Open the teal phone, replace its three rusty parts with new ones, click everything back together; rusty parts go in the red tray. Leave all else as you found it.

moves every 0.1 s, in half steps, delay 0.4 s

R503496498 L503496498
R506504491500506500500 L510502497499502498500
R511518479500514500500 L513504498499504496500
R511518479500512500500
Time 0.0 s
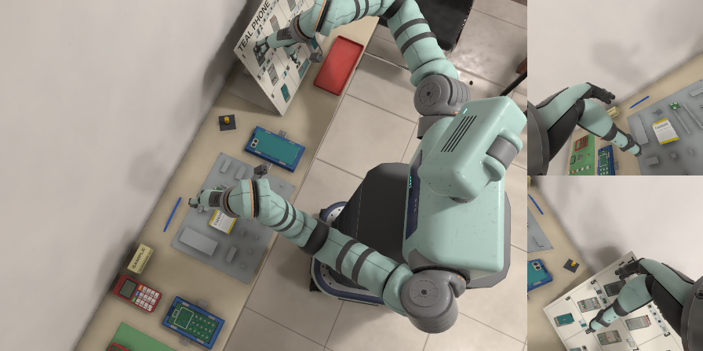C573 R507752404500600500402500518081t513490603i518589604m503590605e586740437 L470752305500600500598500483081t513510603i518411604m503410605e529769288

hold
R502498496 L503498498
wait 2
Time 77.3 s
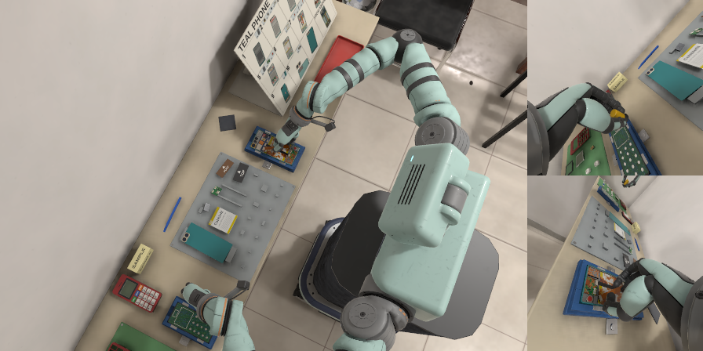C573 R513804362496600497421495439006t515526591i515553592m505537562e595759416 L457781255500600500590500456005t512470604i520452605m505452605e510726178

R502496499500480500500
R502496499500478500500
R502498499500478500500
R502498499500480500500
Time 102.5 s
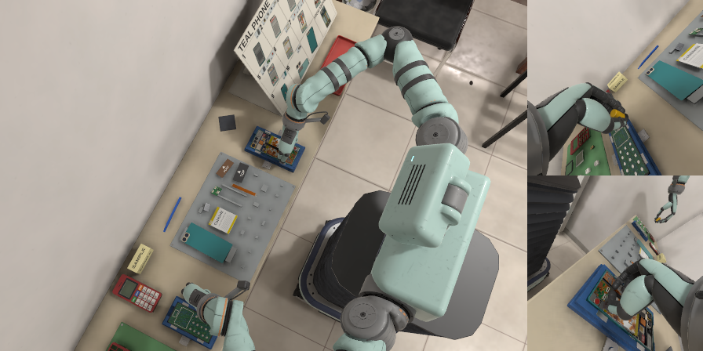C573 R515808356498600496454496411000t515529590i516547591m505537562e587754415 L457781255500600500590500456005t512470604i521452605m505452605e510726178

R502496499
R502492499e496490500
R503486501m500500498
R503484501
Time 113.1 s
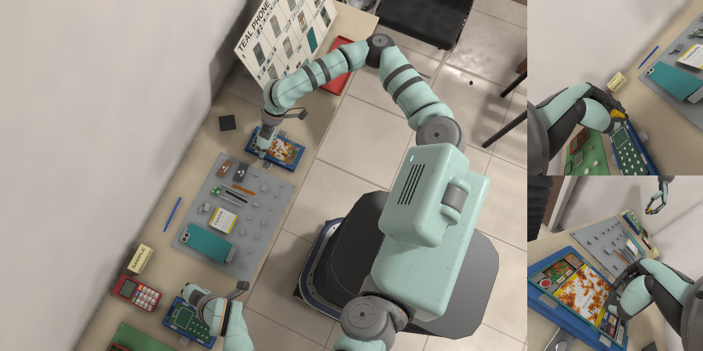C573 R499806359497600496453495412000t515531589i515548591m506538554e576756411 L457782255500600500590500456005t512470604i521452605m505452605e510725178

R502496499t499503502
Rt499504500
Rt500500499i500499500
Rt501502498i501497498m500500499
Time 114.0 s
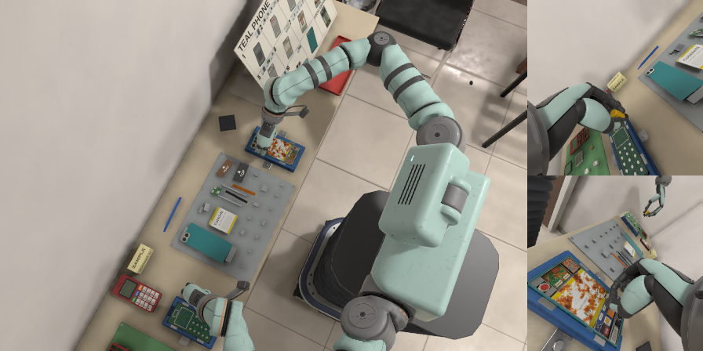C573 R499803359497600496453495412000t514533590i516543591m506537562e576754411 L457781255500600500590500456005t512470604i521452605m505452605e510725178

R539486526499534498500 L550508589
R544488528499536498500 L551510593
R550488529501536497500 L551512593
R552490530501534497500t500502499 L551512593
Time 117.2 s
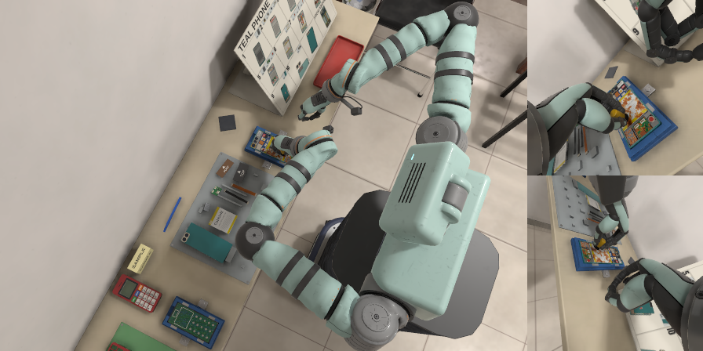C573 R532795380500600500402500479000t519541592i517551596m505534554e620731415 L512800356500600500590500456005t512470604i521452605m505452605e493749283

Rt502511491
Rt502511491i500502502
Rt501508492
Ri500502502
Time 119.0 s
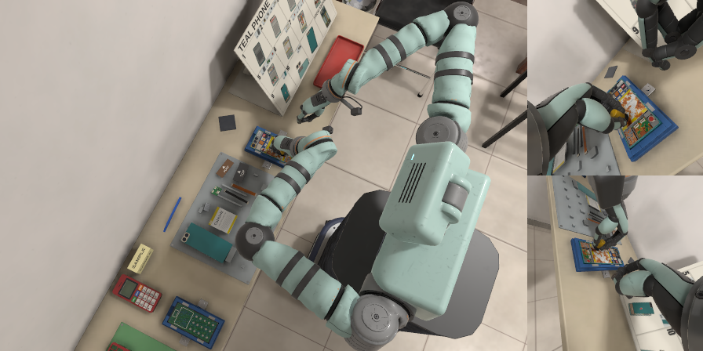C573 R532795380500600500402500479000t526567576i517573606m505534554e620731415 L512801356500600500590500456005t512470604i521452605m505452605e493749282

L501506497
Rt500501499i500502500 L501506497
Ri500502500
Ri500502500
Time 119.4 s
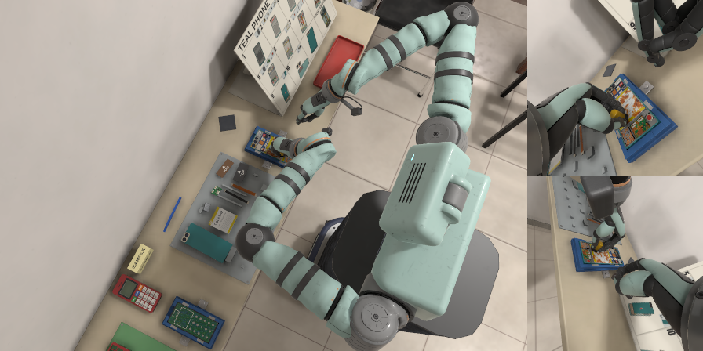C573 R532795380500600500402500479000t526567576i517577606m505534554e620731415 L512803356500600501590500456005t512470605i521453605m505452605e493751282

Ri500502500
Ri500502500
Ri500503500 L500500496
Ri501503499 L500494496
Ri501504499 L499492498496500497500
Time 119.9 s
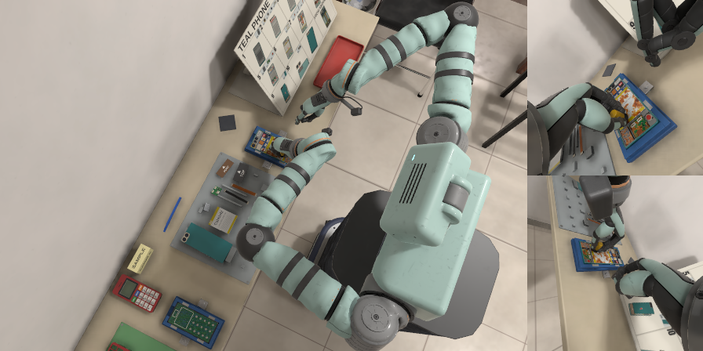C573 R532795380500600500402500479000t526568576i517581606m505534554e620731415 L512803356500600501590501456005t512470605i520453605m505453605e493752282

Ri501503499 L499492498497500493500
L499490498496500491500
L499490498496500491500
Ri500501500 L499490498496500491500
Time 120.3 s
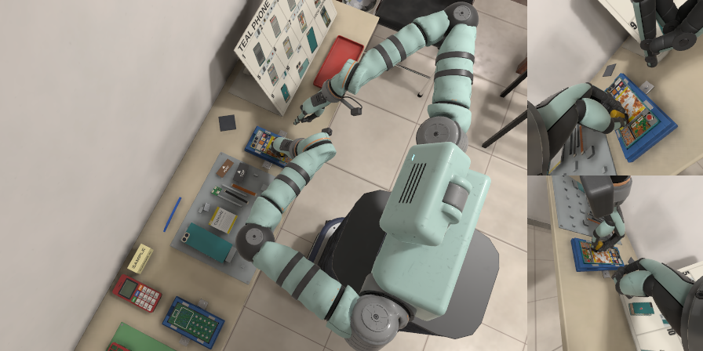C573 R532795380500600499402500479000t526567576i517586605m505534554e620731415 L512803356500600501590500456005t512470605i521453605m505452605e493751282

L497492499495500489500
L501494497
L506494495500500496500
L510494493
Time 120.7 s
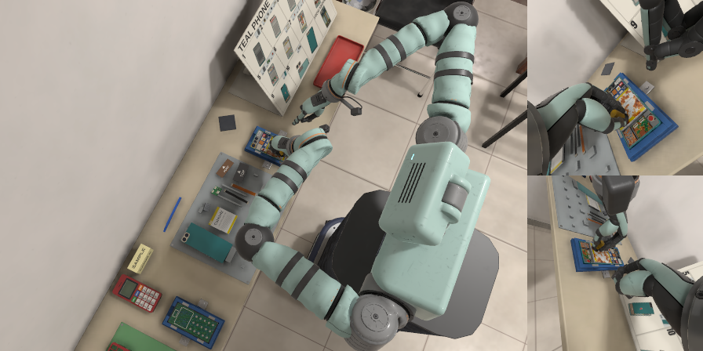C573 R532795380500600500402500479000t527568576i518589604m505534554e620731415 L511802356506600497590493456005t512470605i521453605m505452605e492751282

L512496492
L512496492
L514494491
L514488491501500502500
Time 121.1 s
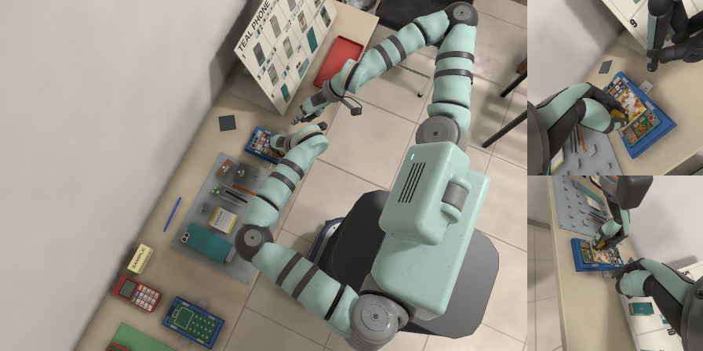C573 R532795380500600500402500479000t527568575i518589604m505534554e620731415 L512801356512599494589487456005t512470605i521453605m505452605e492750282

L514480491503500505500
L517476490504500509500
L524476486505500511500
L528482484503500512500
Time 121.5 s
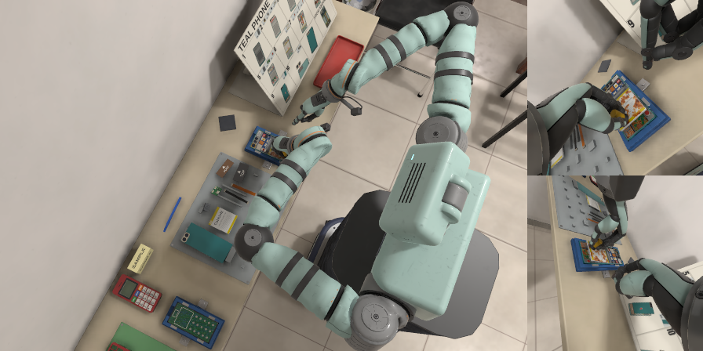C573 R532795380500600500402500479000t527568575i518589604m505534554e620731415 L514801355512599495589487456005t512470605i521453605m505452605e492749282

L526492485503498512500
L517496490503500507500
hold
hold
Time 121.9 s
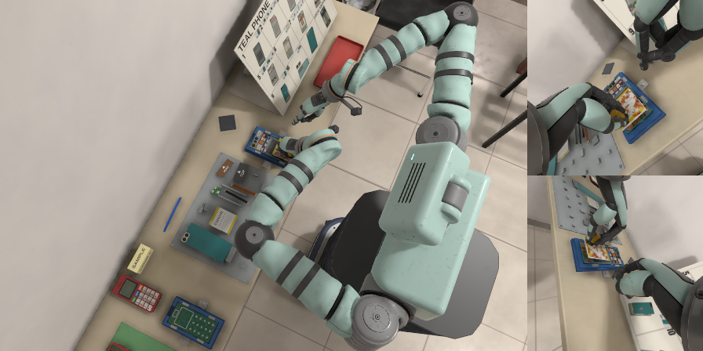C573 R532795380500600500402500479000t527568575i518589604m505534554e620731415 L518797353506600498590494456005t512470605i521453605m505452605e493745283

hold
hold
B500498500
B500490500
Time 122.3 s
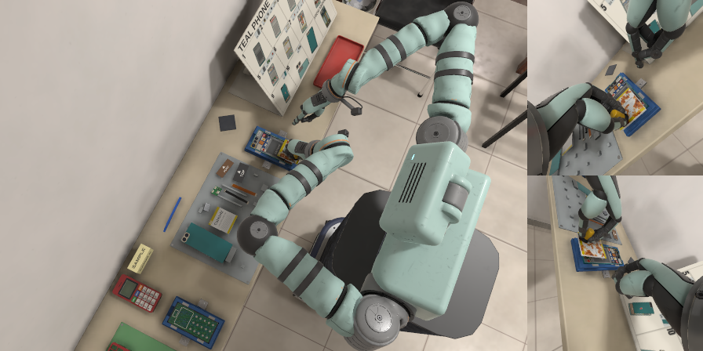C573 R532795380500600499402500479000t527568575i518589604m505534554e620731415 L521796351500600500590500456005t512470605i521453605m505452605e494742284

B500478500
B500465500
R506500508 B500454500
B501446500
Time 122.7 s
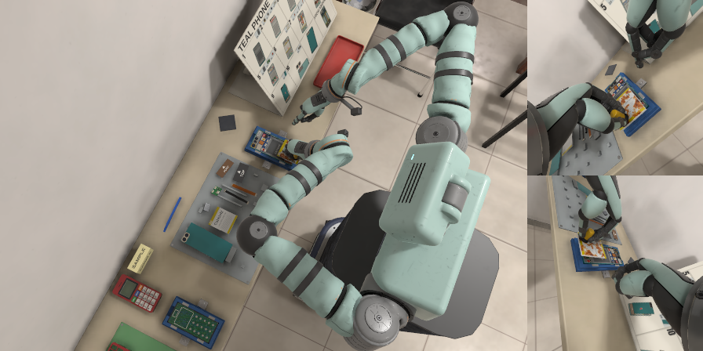C573 R532795380500600500402500479000t527568575i518589604m505534554e620731415 L521796351500600500590499456005t512470605i521453605m505452605e494742285

B501441500
B500438500
B500440500
B500444500
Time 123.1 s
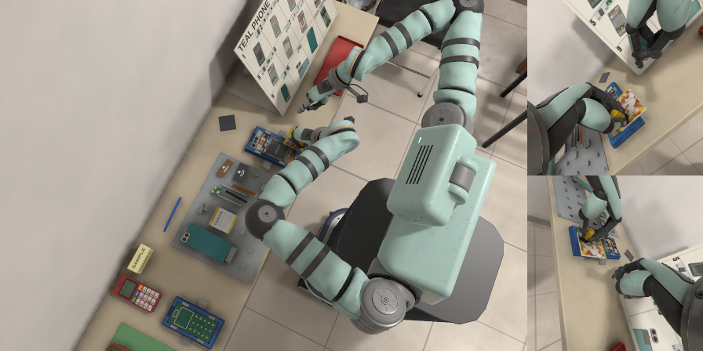C573 R537794389500600500402500479000t527568575i518589604m505534554e626731428 L526796361501600500590499456005t512470605i521453605m505452605e501742298

B500450500
B501459500
B501471500
B500484500
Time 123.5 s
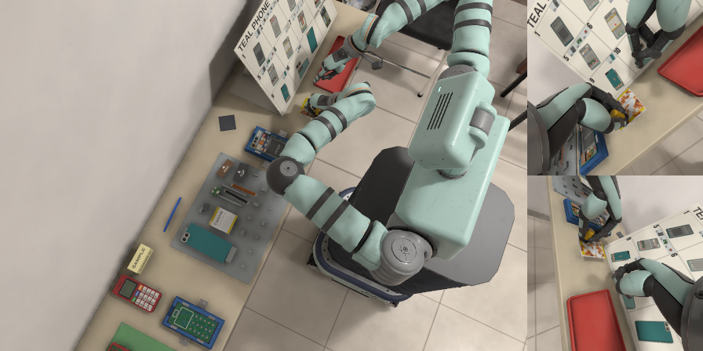C573 R550795417500600499402500479000t527568575i518589604m505534554e638731452 L539796389500600499590499456005t512470605i521453605m505452605e512742321

hold
hold
hold
L503498501501500502500
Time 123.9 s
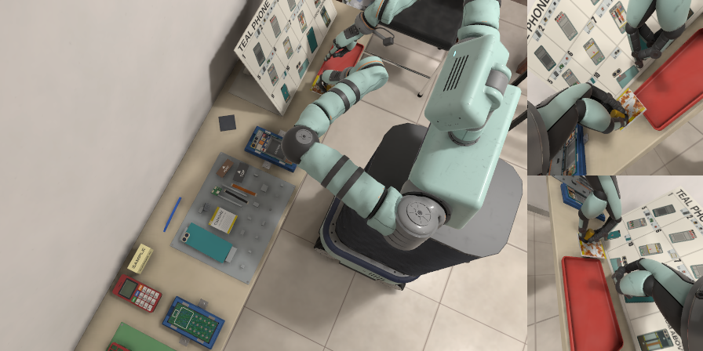C573 R558795434500600499402500479000t527568575i518589604m505534554e645731468 L548796405500600499590499456005t512470605i521453605m505452605e520742337

hold
L504498503
hold
hold
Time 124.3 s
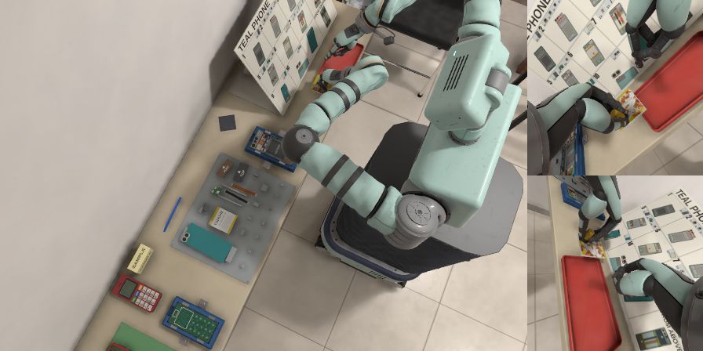C573 R558794434500600500402500479000t527568575i518589604m505534554e646731469 L547796405501600500590499456005t512470605i521453605m505452605e520742339

R500496496
hold
hold
L517500516
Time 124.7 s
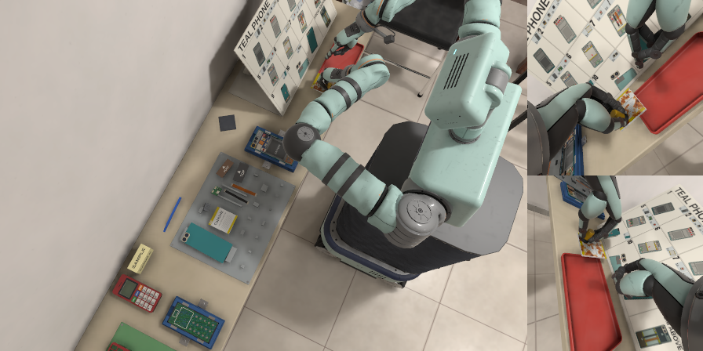C573 R559795435500600499402500479000t527568575i518589604m505534554e646731469 L548796406500600500590500456005t512470605i521453605m505452605e521742339

R501496497500498500500 L529504533499500503500
R504498500500490500500 L533510537500500504500
R507498501500480500500 L533516535502500504500
R509498500500472500500 L524520526
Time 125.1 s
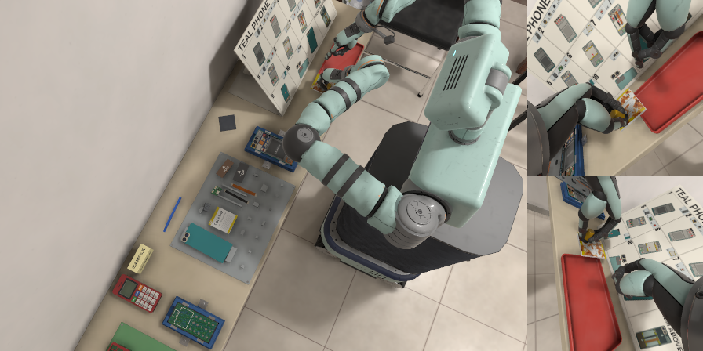C573 R559795435500600500402500479000t527568575i518589604m505534554e646731469 L548796406500600500590500456005t512470605i521453605m505452605e521742339

R510500502500468500500 L513524514
R510500502503466501500 L504528505
R510498502503466501500 L502528499
R511498504500464500500 L501514497
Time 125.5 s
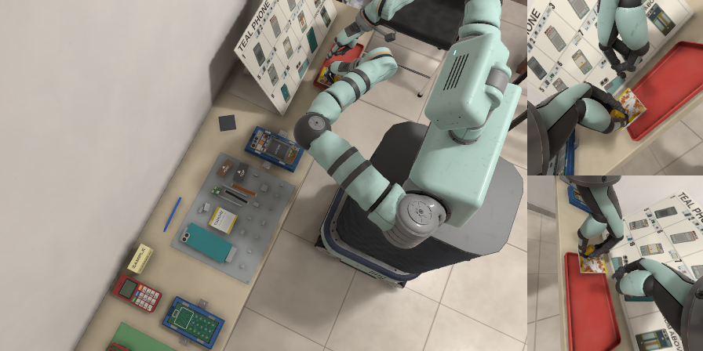C573 R559795435500600499404500471000t527568575i518589604m505534554e647731469 L554799414498600499590502456005t512470605i521453605m505452605e529743347

R511500504500464500500 L503502496
R510500502500464500500
R510500502500464500500 L501498497
R509502500502464499500
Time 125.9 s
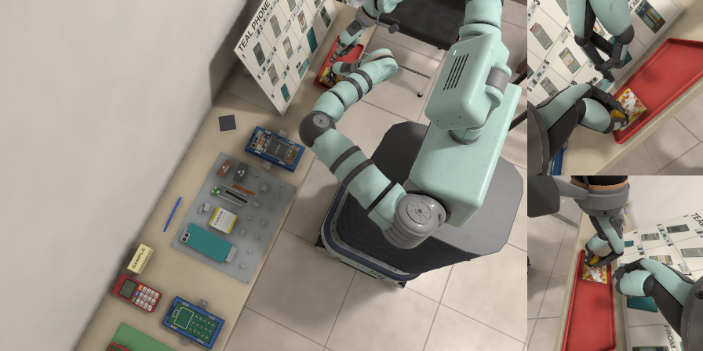C573 R562795436500600500415500448000t527568575i518589604m505534554e648731469 L556806416498600500590502456005t512470605i521453605m505452605e531748349

R507502501502466499500
R508504503500470500500
R507508501500474500500
R507522501502484499500
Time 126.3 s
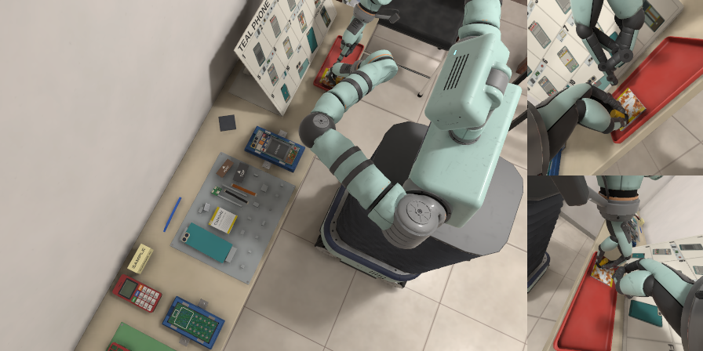C573 R564796437500600499432500427000t527568575i518589604m505534554e646732470 L556806416498600500590502456005t512470605i521453605m505452605e531748349

R507534501
R506524499
hold
R501498497501500502500
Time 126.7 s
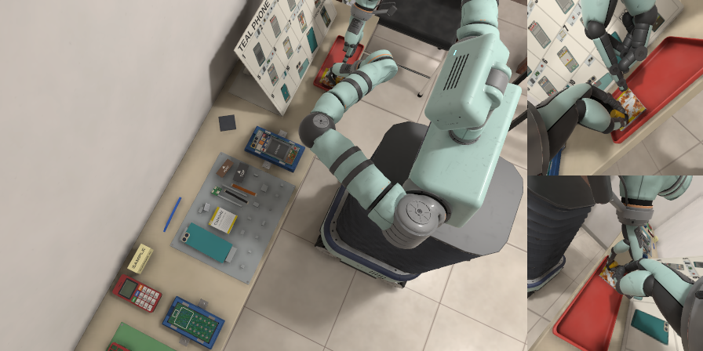C573 R565798438500600500451500413000t527568575i518589604m505534554e644735471 L556806416498600500590502456005t512470605i521453605m505452605e531748349

hold
hold
R495504485t500500501
R489512472
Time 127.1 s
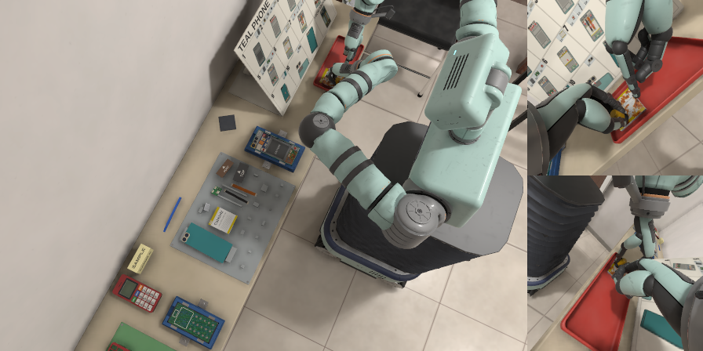C573 R566803438500600500453500412000t527568575i518589604m505534554e643737471 L556806416498600500590502456005t512470605i521453605m505452605e531748349

R484514468
R486514471499502498500
R493514481
R499512494e489502501
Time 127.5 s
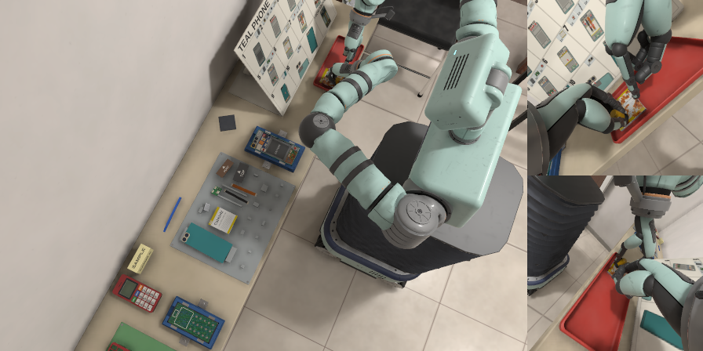C573 R566804437500600500453500412000t527568576i518589604m505534554e642738471 L556806416498600500590502456005t512470605i521453605m505452605e531748349

R503512501e498502501
R503514501e498508501
R503516501i500497501
R504520503i499493503
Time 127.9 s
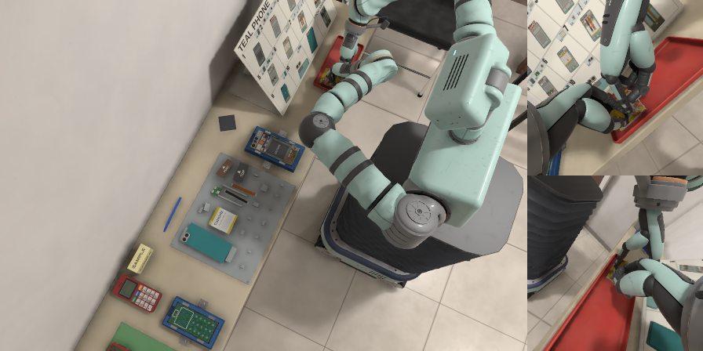C573 R563808432501600500453500412000t527568576i518589604m505534554e638742472 L556806416498600500590502456005t512470605i521453605m505452605e531748349

Ri499488504
Ri499484505
R502516499i499482505
hold
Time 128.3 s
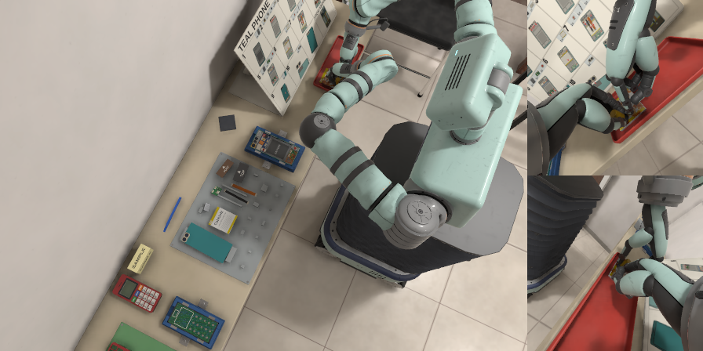C573 R563809432500600498453498412000t527568576i518592603m505534554e638742472 L556806416497600500590502456005t512470605i521453605m505452605e531748349

Ri500483505 Lt504480492m500508496
L501494497t504478491i496514494m500509496
L501490497
Ri500481505 L501484497
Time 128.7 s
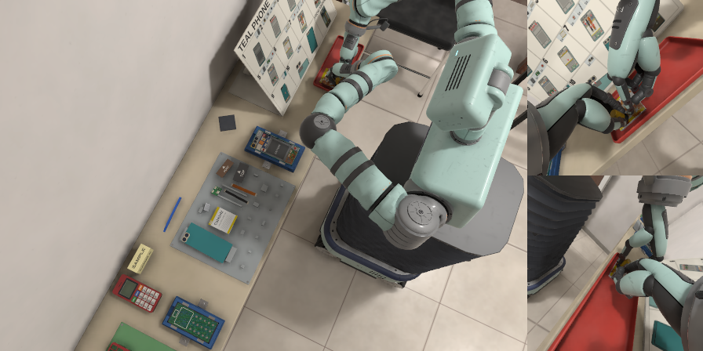C573 R563809432499600496453496412000t527568576i518592603m505534554e638742472 L556806416497600500590502456005t512470605i521453605m505452605e531748349

Ri500480505 L501478497
Ri499479505 L501472497
Ri498479505 L501478497e501494502
Ri498480504 L498488501e501502502
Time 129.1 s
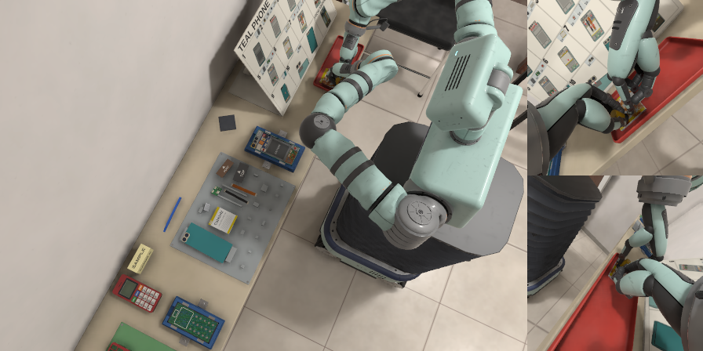C573 R563809432498600496453495412000t527568576i518591604m505534554e638742472 L556806416498600500590502456005t513470605i519452606m506452605e531748349

Ri498482504
Ri499484503 Lt501477491i500515494m499507496
Ri499485503 L500498500
Ri500488503
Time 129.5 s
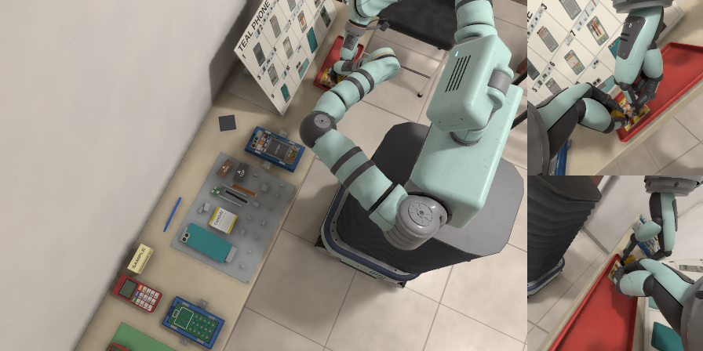C573 R563809432498600496453496412000t527568577i518588604m505534554e638742472 L557802415498600500590502456006t514470605i518451606m506453605e531746349

Ri500491502 Lt501479491i495515493m500508496
Ri501494502 L498498501
Ri501497501 L496498502m500510495
Ri501498501 L498498501t504479491i498515494
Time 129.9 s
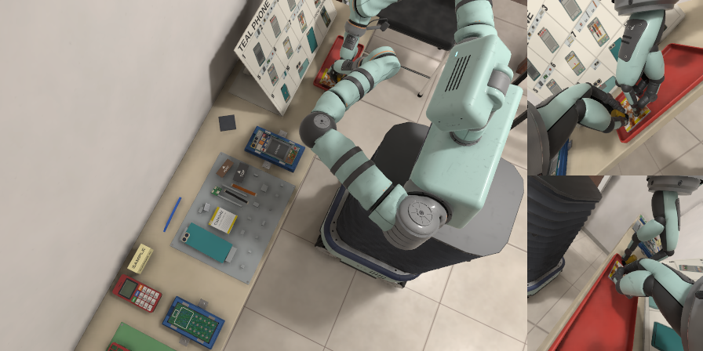C573 R563809432498600496453495412000t527567577i517588604m505534554e638743472 L556801416498600500590502456004t514469605i522453606m505452605e531746349

Ri500497501 Lm499508497
R503516501 Lt504484494i499512495m499503499
Ri499492503 Li497512495
R502502499t500501498i500498501 L499486498t504486495
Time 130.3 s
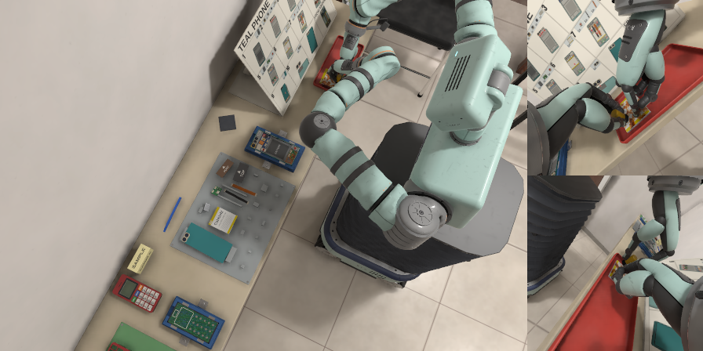C573 R563809432498600496453496412000t527568577i518591603m505534554e638743472 L556802416498600500590502456005t511470605i518451606m506452605e531746349

R502482499 L499466498m500504498
R506456508i500499501 L499454498
R513430518 L503454496i497511495
R518428523 L505464496t505487496
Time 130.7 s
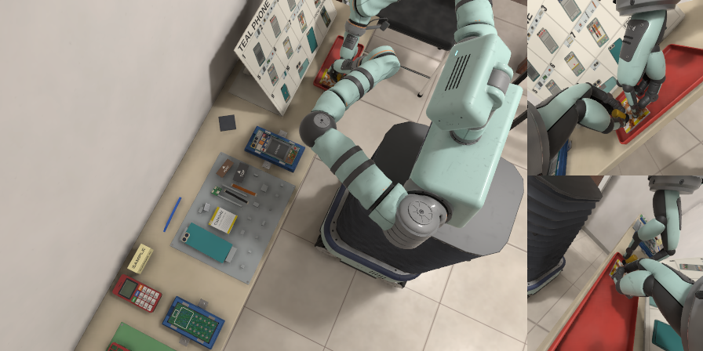C573 R563810432499600496453496412000t527568577i518593602m505534554e638743472 L556802416497600500590502456004t511469604i521452606m505453605e531746349

R517442521 L503482496m500503499
R509462514 L501494497
R503484505
hold
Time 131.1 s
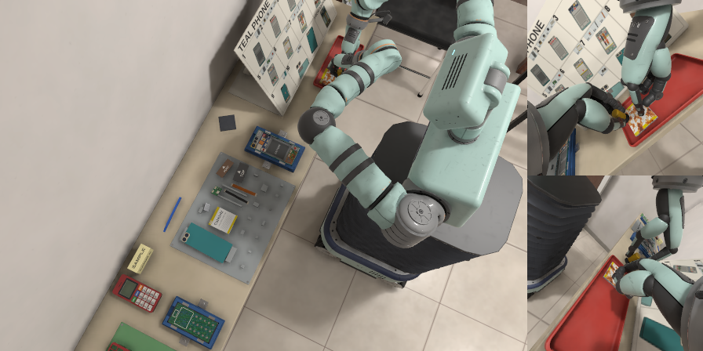C573 R564801435500600499453499412000t527568575i518591603m505534554e641737471 L556794416498600500590502456005t511470604i521452606m506453605e530740349

hold
hold
Lt505485495
hold
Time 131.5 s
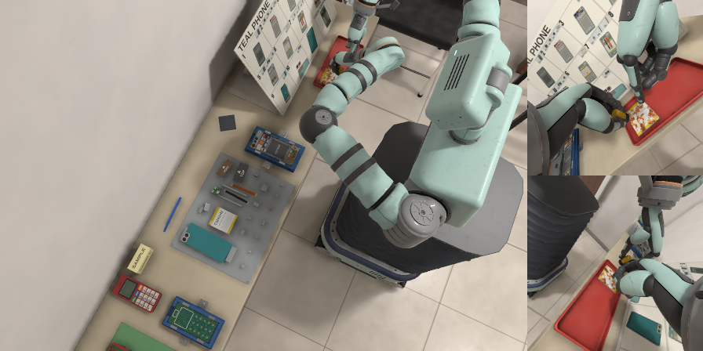C573 R566793438500600500453500412000t527568575i518591603m505534554e645733470 L556791416498600500590502456005t512470605i521452605m506453605e530738349

L502498495
Lt505484494i496512495
hold
Lt504483494i497513495
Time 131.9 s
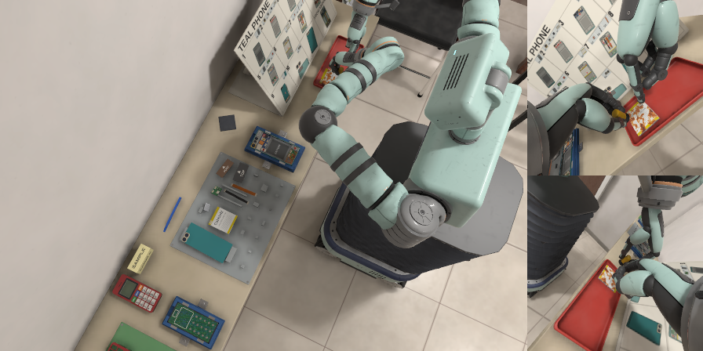C573 R566793438501600500453500412000t527568575i518591603m505534554e645733470 L556792416498600500590502456005t512470605i521452605m506454604e530738349

hold
hold
B500507500
B500519500
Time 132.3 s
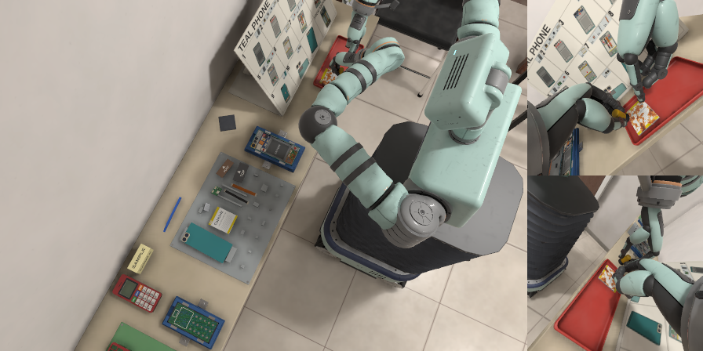C573 R566793438501600500453500412000t527568575i518591603m505534554e645733470 L556792416498600500590502456005t513470605i520451606m506454604e530738349

B499532501
B499543502
Li495514494 B499552502
Lt504482492i495515493m500504498 B499558502
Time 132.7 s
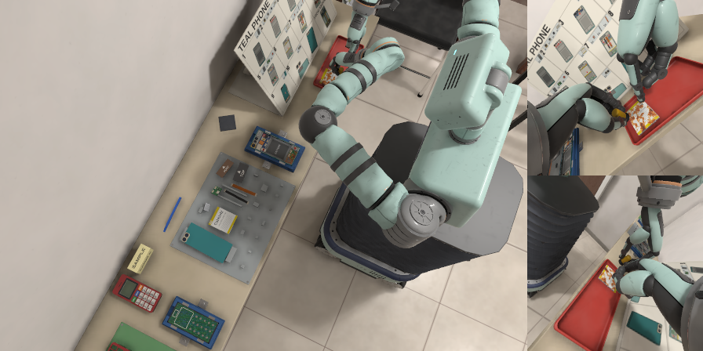C573 R566793438500600499453500412000t527568575i518591603m505534554e644733469 L556792416497600500590502456004t513470605i522451606m506454605e530738348

L504496498t504482493 B499560502
Li497515494 B500560502
Lm499503499 B500557501
L500498500 B499551501
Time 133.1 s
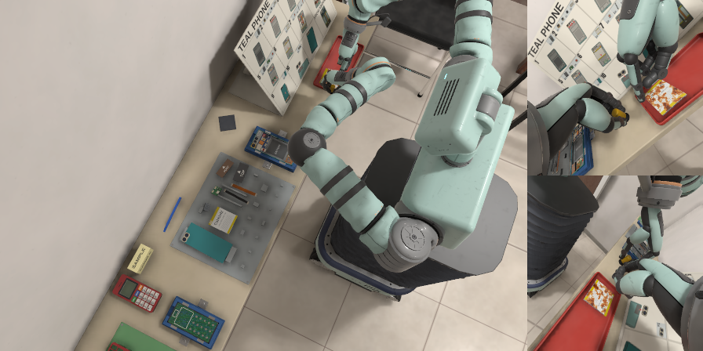C573 R558793421501600500453500412000t527568575i518591603m505534554e636733453 L548792398498600500590502457004t513469605i521451606m506453605e522738331

B499542502
L504498500t503485494i497515494m500501499 B500530502
Lt502488496i498513495m501500500 B500518501
Lt502487496
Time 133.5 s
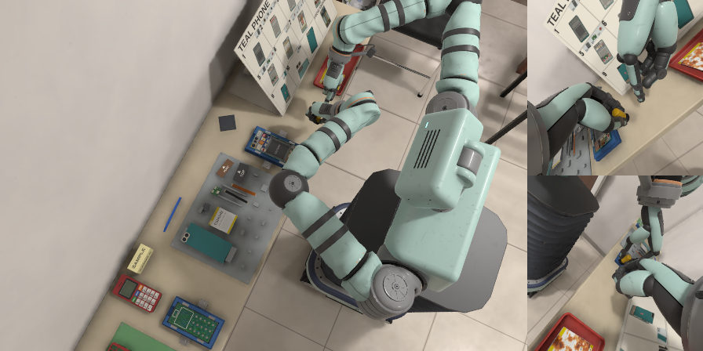C573 R546793397501600500454500411000t527568575i518591603m505534554e624733429 L536791374498600500590502457005t513469605i520450606m506454604e511738307

Li497514495
Lt502486495
hold
hold
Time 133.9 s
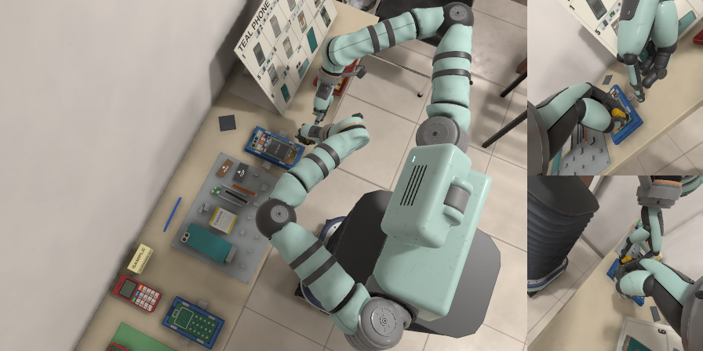C573 R539793383501600500454501411000t527568575i518591603m505534554e618733416 L529791360498600501590502457005t513469604i520450606m505454604e505738294

Lt502487496i498514495
hold
hold
hold
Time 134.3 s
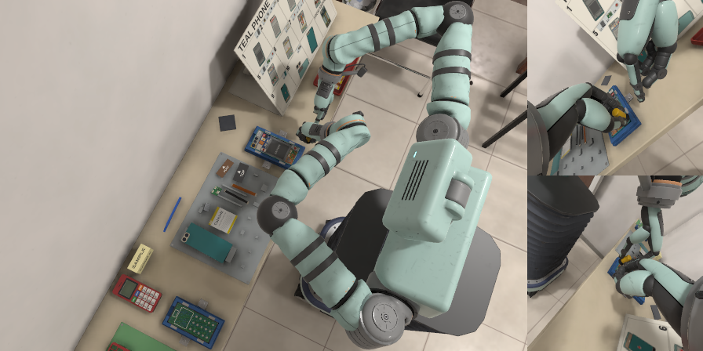C573 R540793385501600499454500411000t527568575i518591603m505534554e618733417 L530792362497600500590502457005t513469605i520450606m505454605e505738294

hold
Rt500498502
Rt498482519i498499500m500501503
Rt492441532i496498501m500500505
